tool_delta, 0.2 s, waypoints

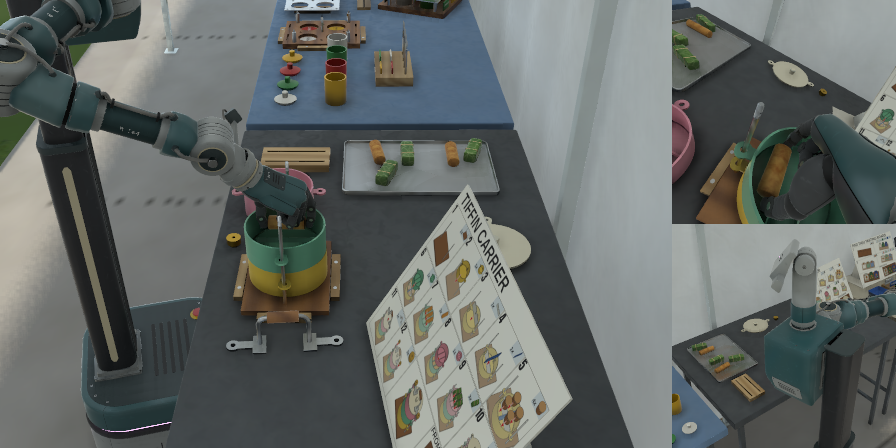R -96 762 1091, 1 97 23, 100 0 -1, 45, tips 15 5 125, 15 84 126, 6 45 63, -10 43 56, -22 42 51. Base. Camera 867, -1 58 82, 100 1 0

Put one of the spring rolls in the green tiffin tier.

R497500513500500500485t500508500i501492500m500500500r500499499l501499500 B500500500
